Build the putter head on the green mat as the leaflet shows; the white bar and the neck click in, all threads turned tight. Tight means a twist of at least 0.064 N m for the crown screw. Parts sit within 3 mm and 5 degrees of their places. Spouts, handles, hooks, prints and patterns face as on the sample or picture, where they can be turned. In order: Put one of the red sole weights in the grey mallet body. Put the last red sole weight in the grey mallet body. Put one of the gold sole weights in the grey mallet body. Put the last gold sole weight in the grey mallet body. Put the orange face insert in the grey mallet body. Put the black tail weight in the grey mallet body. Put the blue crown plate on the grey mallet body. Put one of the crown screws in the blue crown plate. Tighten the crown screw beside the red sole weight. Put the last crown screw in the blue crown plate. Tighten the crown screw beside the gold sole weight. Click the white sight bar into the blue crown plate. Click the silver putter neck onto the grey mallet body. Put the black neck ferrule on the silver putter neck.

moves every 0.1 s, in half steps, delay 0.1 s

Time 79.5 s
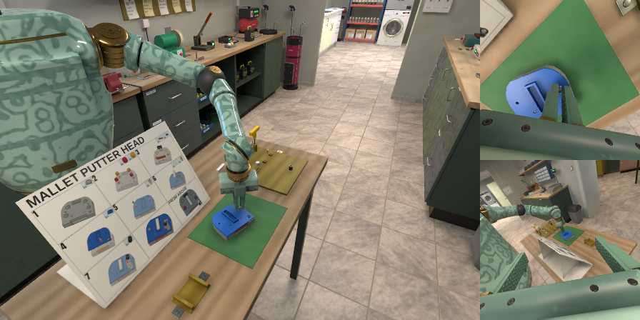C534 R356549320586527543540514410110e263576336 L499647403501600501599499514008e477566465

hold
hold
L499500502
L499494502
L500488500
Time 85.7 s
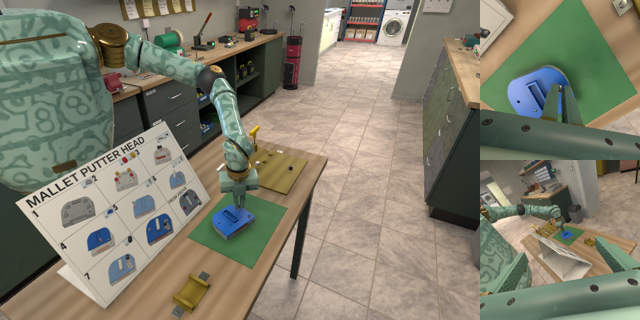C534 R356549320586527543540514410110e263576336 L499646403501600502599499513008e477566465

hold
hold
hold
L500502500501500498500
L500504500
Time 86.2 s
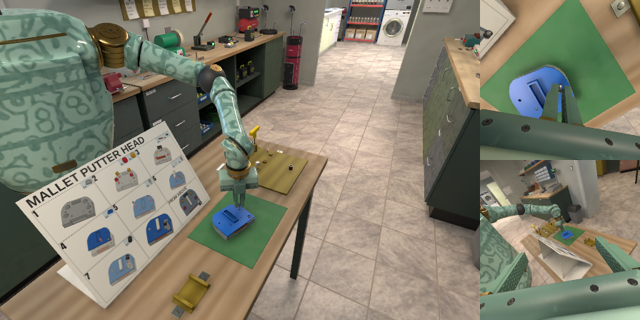C534 R356549320586527543540514410110e263576336 L499645403501600502599499513008e477565466

L500504500
L500504500
L499504502498500499500
L499504502
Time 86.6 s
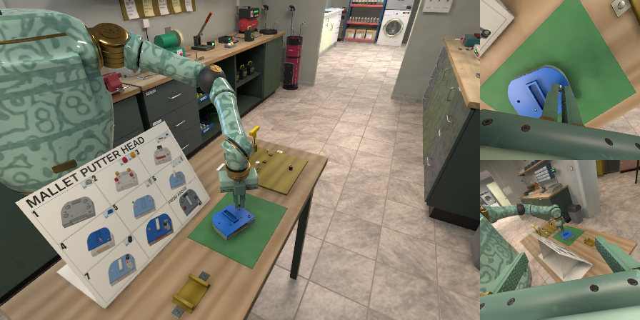C534 R356549320586527543540514410110e263576336 L500646403502600503599498513008e477565465

hold
hold
L500500500
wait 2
L499502502
L500506500
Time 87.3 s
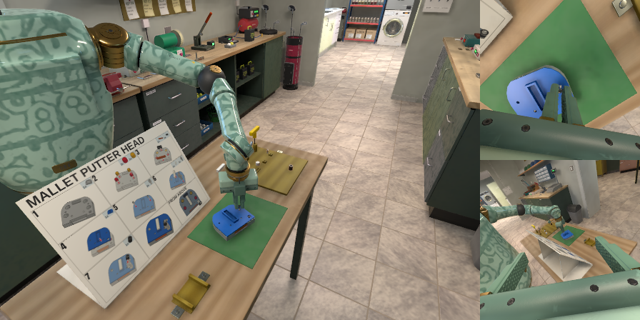C534 R356549320586527543540514410110e263576336 L500646403502600502599497513008e477566465

L500508500
L500508500
hold
hold
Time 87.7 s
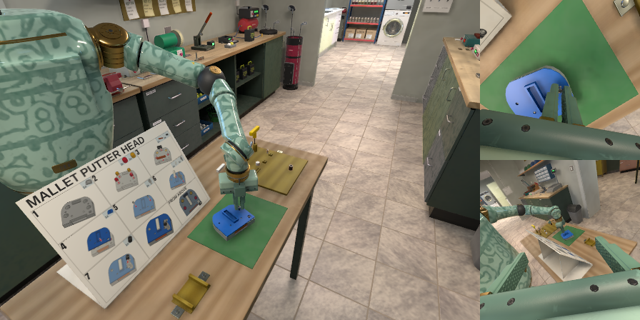C534 R356549320586527543540514410110e263576336 L500647403502600502599497513008e477566465

hold
L499504502
L499502502
L499500502
L500496500
L500494500
L500494500
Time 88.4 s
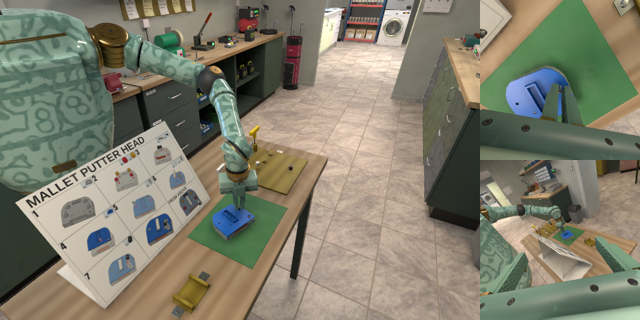C534 R356549320586527543540514410110e263576336 L500647403502600502599497513008e477566465

L499494502
L500494500502498501500
L500496500
L499498502
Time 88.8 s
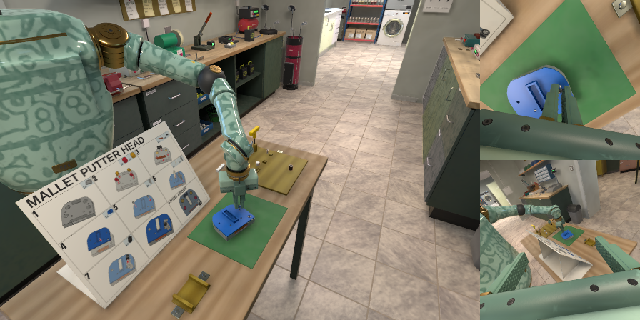C534 R356549320586527543540514410110e263576336 L500646403502600503599498514008e477566465

hold
L502500501
hold
L500500497
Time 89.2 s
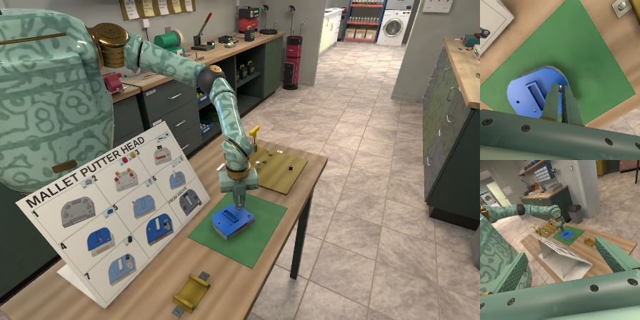C534 R356549320586527543540514410110e263576336 L500646403502600503599498514008e477565465

hold
L497498500
L498498503
hold
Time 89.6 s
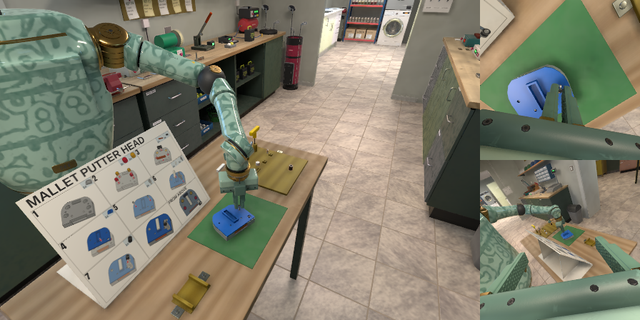C534 R356549320586527543540514410110e263576336 L499646403502600503599498514008e477566465

L500502503
L500504500
hold
L500500500
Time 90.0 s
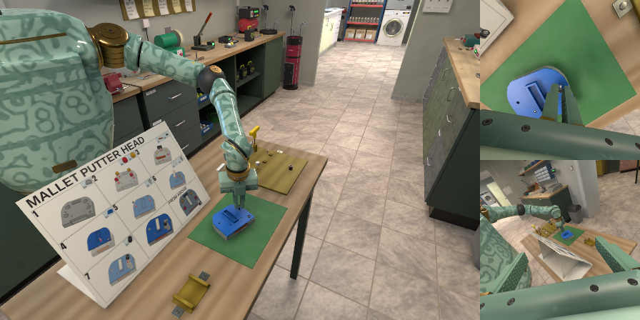C534 R356549320586527543540514410110e263576336 L499646403502600503599498514008e477566465

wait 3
L500504500
L500506500
L499508502
L499506502
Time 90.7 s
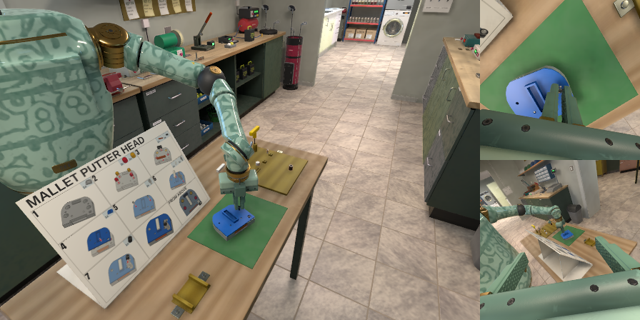C534 R356549320586527543540514410110e263576336 L500647403502600503599498514008e477566465

L499506502
hold
hold
L499506502500530500500
L499506502500564500500
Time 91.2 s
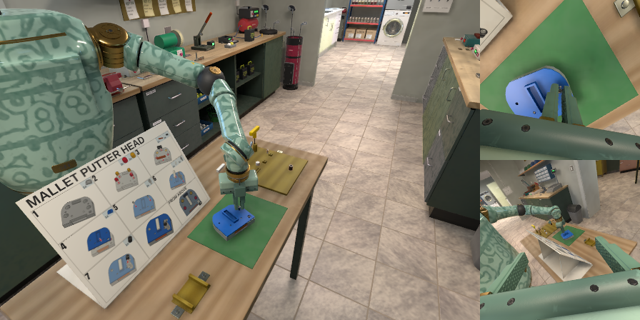C534 R356549320586527543540514410110e263576336 L500647403502600503599498514008e477566465

L502506501500592500500e506486499
L502506501500606500500
L503506502501614498500
L502500501500616500500
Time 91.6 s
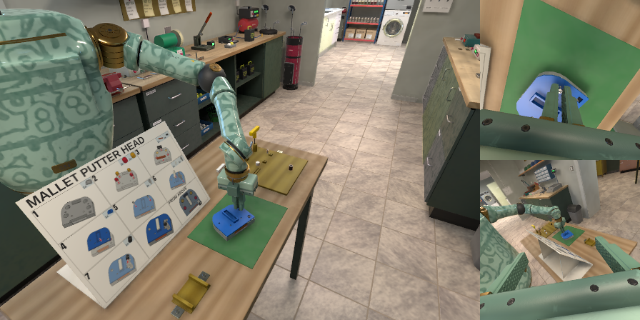C534 R356549320586527543540514410110e263576336 L500648403504600501585497447008e478563465

L502496501500616500500
L502496501500616500500
L500496500500616500500
L501496498500614500500
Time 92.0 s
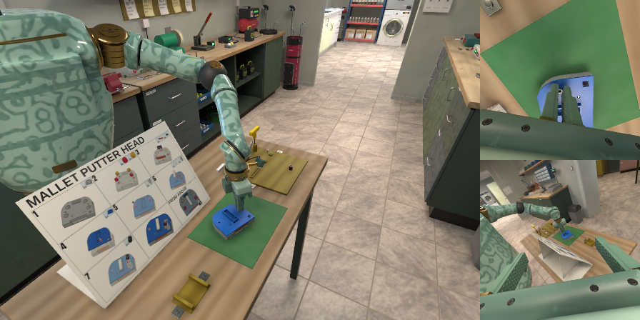C534 R356549320586527543540514410110e263576335 L500649403504600498516498401008e479561466

L501496498498614499500
L498498499498616499500
L498498499500616500500
L498496499500616500500e504484491
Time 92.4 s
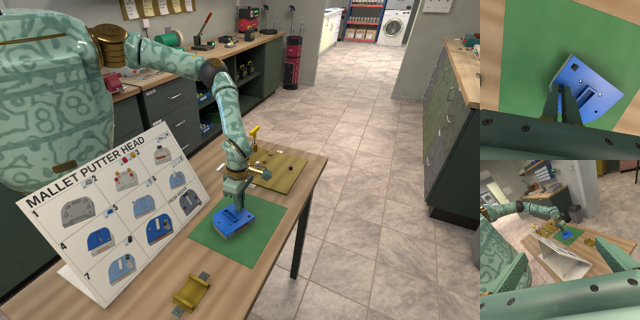C534 R356549320586527543540514410110e263576335 L500648403503600496446498416008e479560466

L498496499500616500500
L498496499500614500500
L498498499500614500500
L498498499500616500500
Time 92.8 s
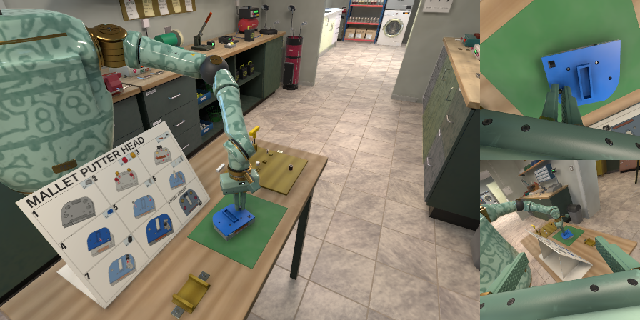C534 R356549320586527543540514410110e263576336 L500648403499600496401499484008e480557463

L498498499500616500500
L497498500499616502500
L497498500499616502500
L497498500500616500500
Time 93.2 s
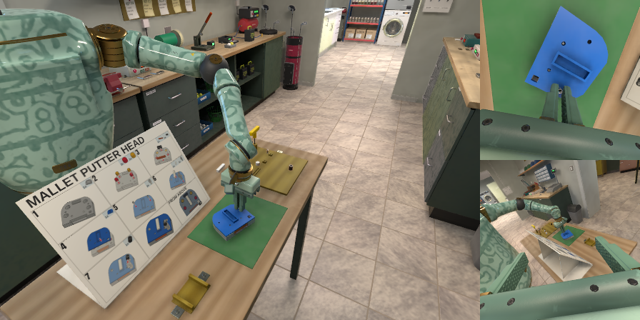C534 R356549320586527543540514410110e263576336 L500648402497600498429499571008e480555460

L497498500500616500500
L497496500500616500500
L499496502500614500500
L499498502499612502500
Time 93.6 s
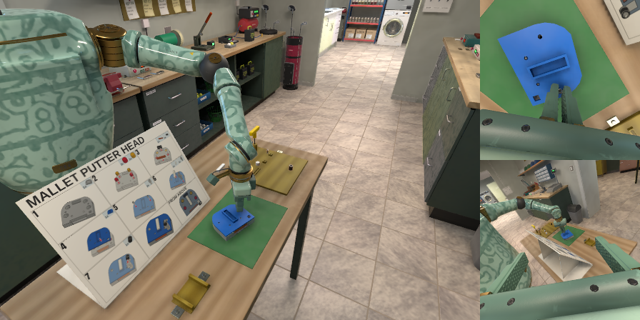C534 R356549320586527543540514410110e263576336 L499648403497600501495499600008e480554459

L499498502499600502500
L499498502500578500500
L500496500500546500500
hold
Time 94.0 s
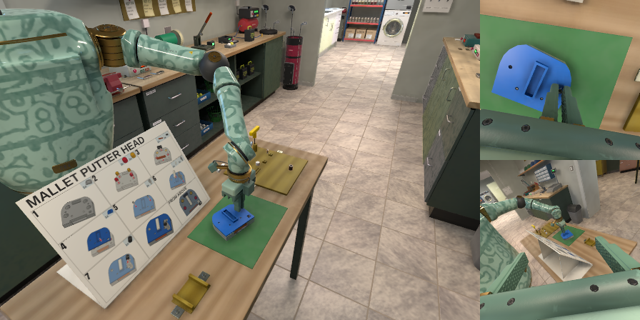C534 R356549320586527543540514410110e263576336 L499648403499600503562498579008e481553457

hold
L499498502
L499498502500500500508
hold
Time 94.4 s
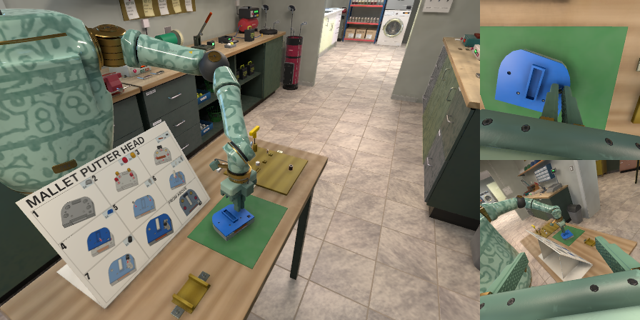C534 R356549320586527543540514410110e263576336 L499648403499600503567498574008e481553457

L499498502498496499500
L500500500495472496500
L500500500495442494500
L498500499495418494500
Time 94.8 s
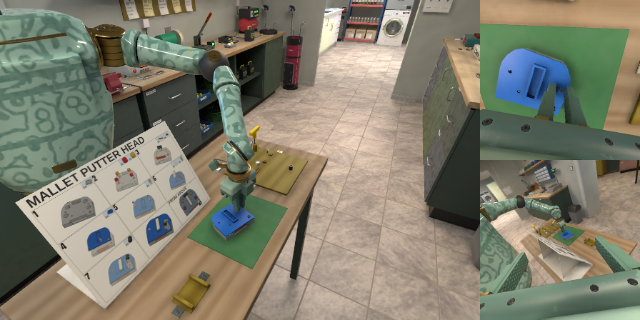C534 R356549320586527543540514410110e263576336 L499648403500600502561499579016e481553458

L498500499497400498500
L500500500497394500500e500504503
L502500501497392500500
L500500500498392499500
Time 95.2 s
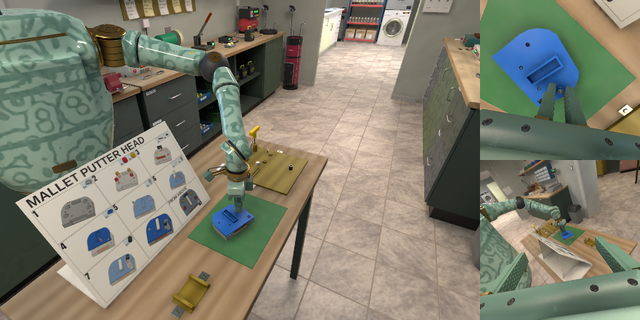C534 R356549320586527543540514410110e263576335 L499648402502600500499500600016e481554460

L500500500500390500500
L500500500499392502500
L500500500497392500500
L500500500498392499500
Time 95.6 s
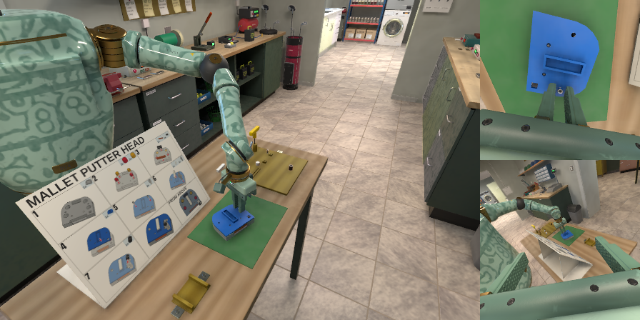C534 R356549320586527543540514410110e263576335 L499648402501600500428501569016e480556461

L499500502500392500500
L500500500500392500500
L500500500500396500500
L502498501498408499500
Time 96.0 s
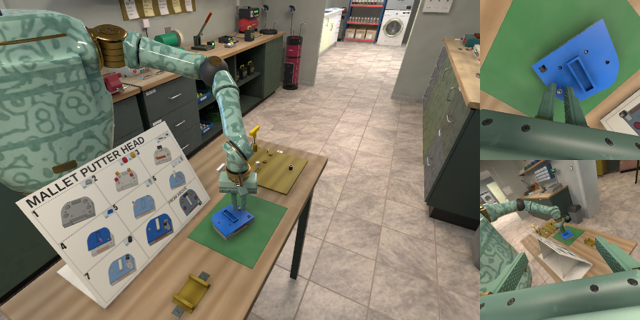C534 R356549320586527543540514410110e263576335 L499648402501600500400501497016e480558462

L500498503498426499500
L499500502500456500500
hold
L500500500500498500500
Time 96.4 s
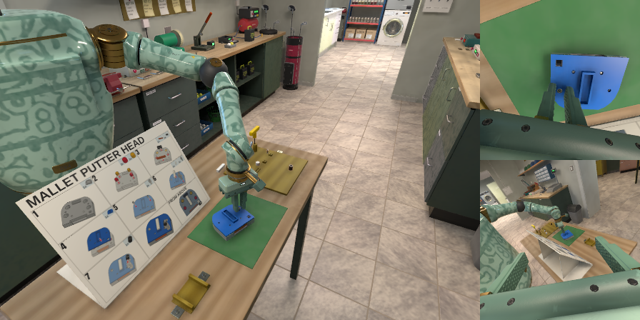C534 R356549320586527543540514410110e263576335 L499648403501600499415501447016e479559463

L500498500
L500498500500496500500
L500498500500474500500
L500500500500446500500
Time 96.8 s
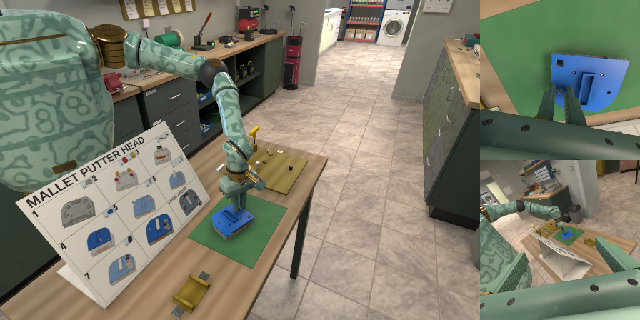C534 R356549320586527543540514410110e263576335 L500648403501600500418501443016e479559463

L502500501500422500500
L500500503500408500500e498502506
L499500502498400499500
L500498500498398499500
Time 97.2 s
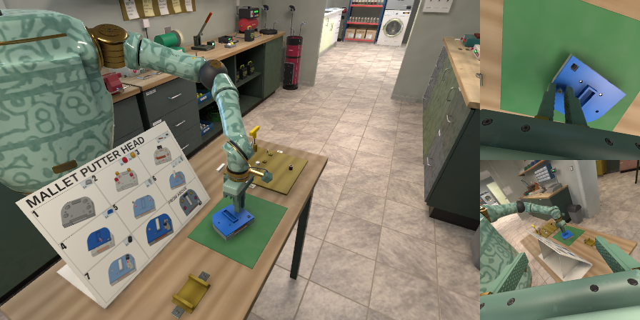C534 R356549320586527543540514410110e263576335 L500649403501600499463500407016e479561464

L499498502500398500500
L499500502500398500500
L499500502500398500500
L499500502500400500500
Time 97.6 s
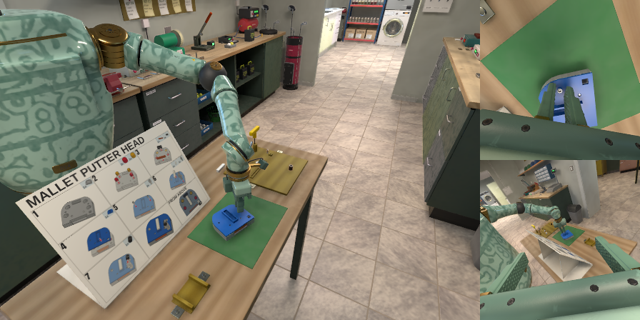C534 R356549320586527543540514410110e263576335 L500648403501600499535499406016e478563465

L500498500500412500500
L500500500500430500491
L500500500500460500500
L499500502
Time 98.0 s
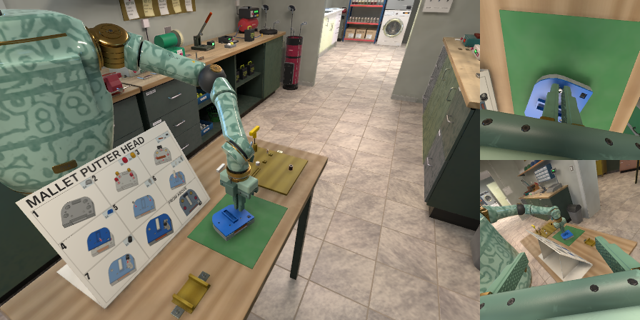C534 R356549320586527543540514410110e263576335 L500648403501600499581499441007e477565466

L499500502500498500500
L499500502500506500500
L499500502500532500500
L499500502500564500500
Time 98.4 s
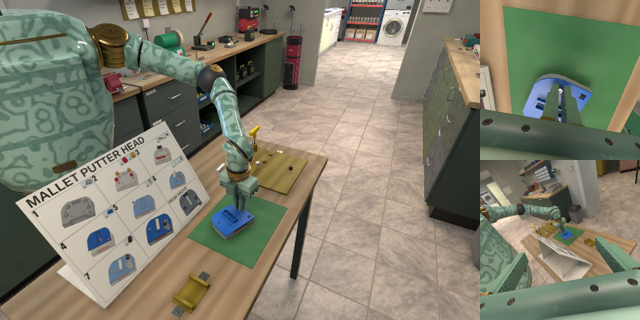C534 R356549320586527543540514410110e263576335 L500648403501600499580499440007e477565466

L499500502500592500500
L500500500500612500500
L500500500500620500500e507484488
L500500500500620500500
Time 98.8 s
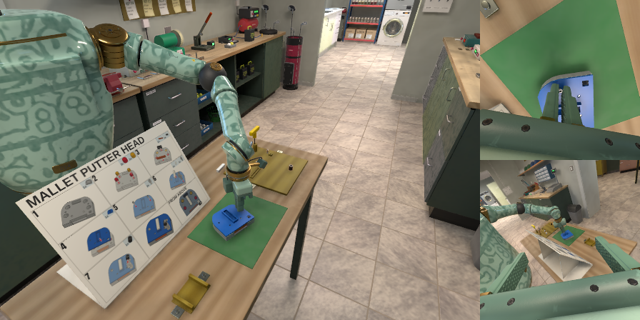C534 R356549320586527543540514410110e263576335 L500648403501600499523499403007e478563465

L500500500500620500500
L500500500500620500500
L500500500500620500500
L498500499500620500500
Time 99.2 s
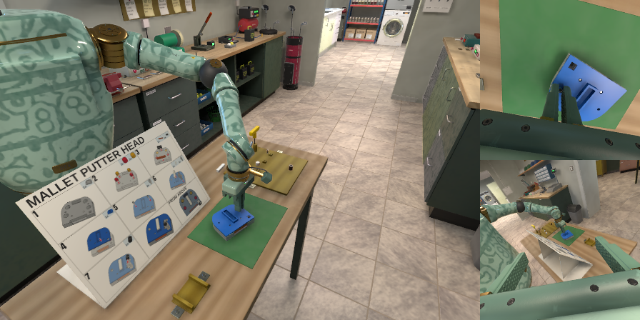C534 R356549320586527543540514410110e263576335 L500648403501600499431500427007e479560463

L498500499501620498500
L498500499501622498500
L498500499500620500500
L498500499500622500500
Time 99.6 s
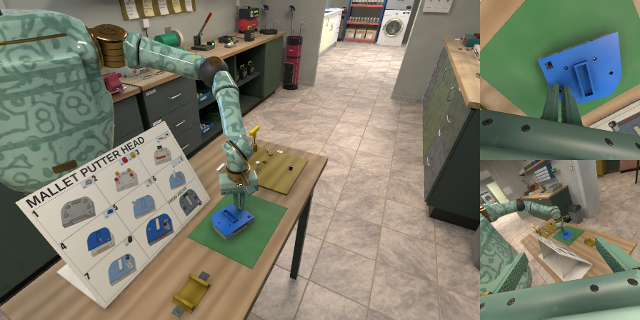C534 R356549320586527543540514410110e263576335 L500648403502600500400502496007e480558462

L498500499502620501500
L498498499502620501500
L498498499500620500500
L498498499500620500500
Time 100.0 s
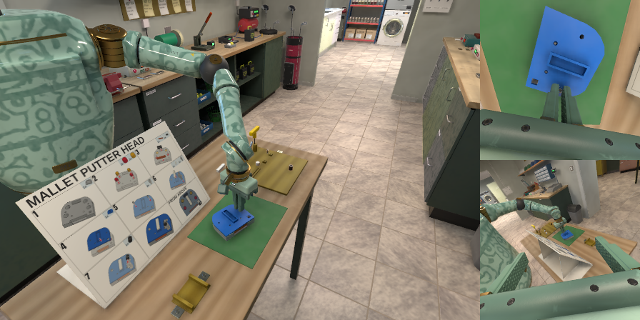C534 R356549320586527543540514410110e263576335 L499648403501600500433501574007e480556461

L497498500503620500500
L497498500503620500500
L498498499502620501500e503484490
L498496499502618501500
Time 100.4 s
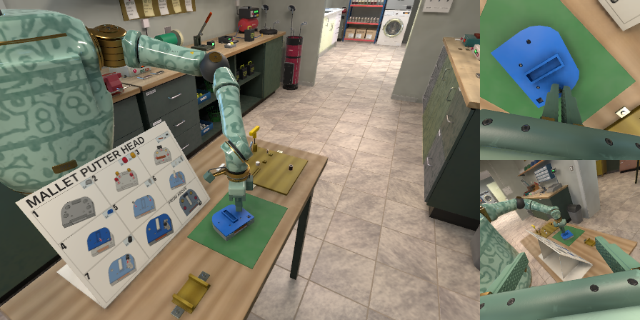C534 R356549320586527543540514410110e263576335 L499649403502600500514500599007e481554460

L500496500502604501500
L500498500500582500500
L500498500500548500500
hold
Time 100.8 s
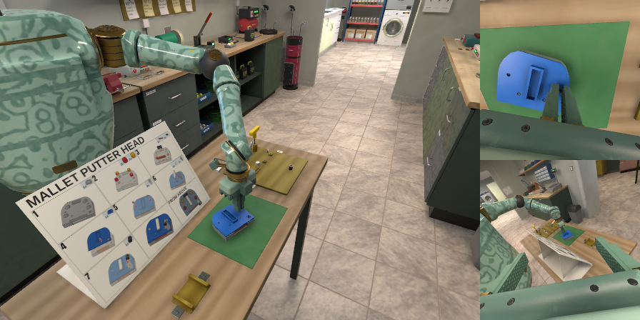C534 R356549320586527543540514410110e263576335 L499648403502600499574499568007e481552459

hold
hold
L500498500500500500509
hold
hold
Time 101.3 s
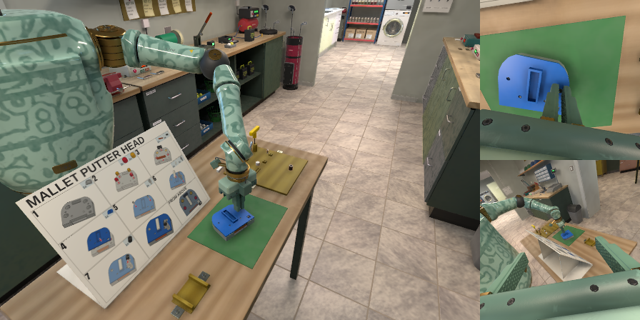C534 R356549320586527543540514410110e263576335 L499648403502600500576499565015e481552459

hold
L499500502500484500500
L499500502500456500500
L497502500499428502500
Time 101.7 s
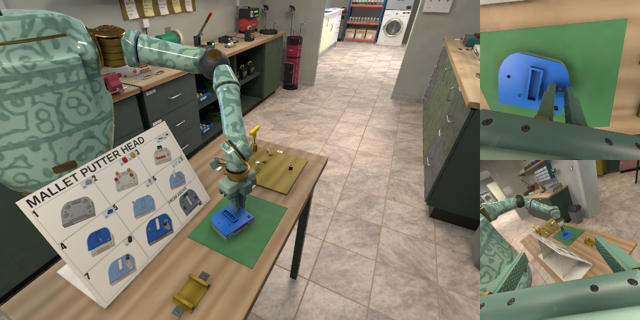C534 R356549320586527543540514410110e263576335 L499648403502600500570499571016e481552459

L497502500499408502500
L500500500500398500500
L500498500500394500500
L500500500498392499500
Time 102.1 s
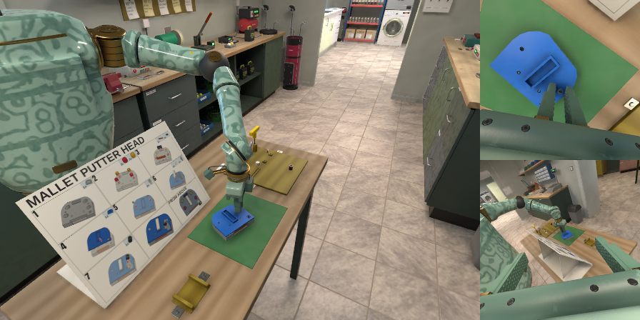C534 R356549320586527543540514410110e263576335 L499648402501600500511500599016e481553459

L500500500498392499500
L500500500498390499500
L500500500500390500500
L500500500500392500500
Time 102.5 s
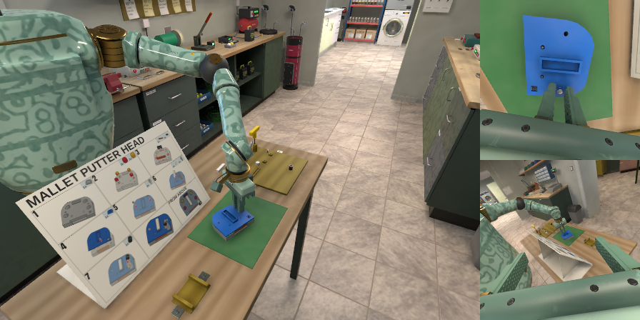C534 R356549320586527543540514410110e263576335 L499649402501600500436501577016e480555461

L500500500498394499500
L502498501498392499500
L502498501498392499500e499504504
L500500500500400500500
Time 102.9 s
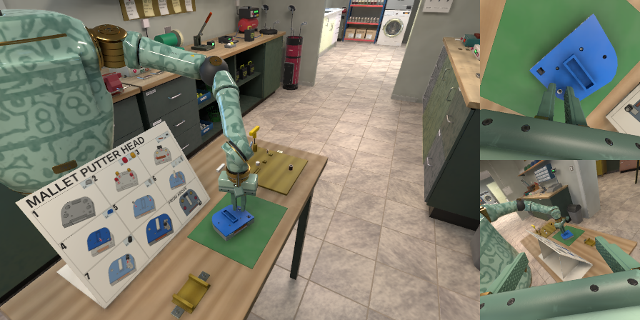C534 R356549320586527543540514410110e263576335 L499649402501600500400501509016e480557462

L500500500500416500500
L499500502500442500500
L499500502498472499500
hold
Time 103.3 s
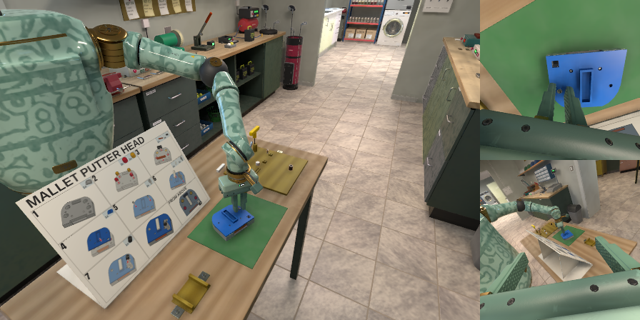C534 R356549320586527543540514410110e263576335 L499649402501600500409501458016e480559462

L500498500500500500500
hold
hold
L500500500500474500500
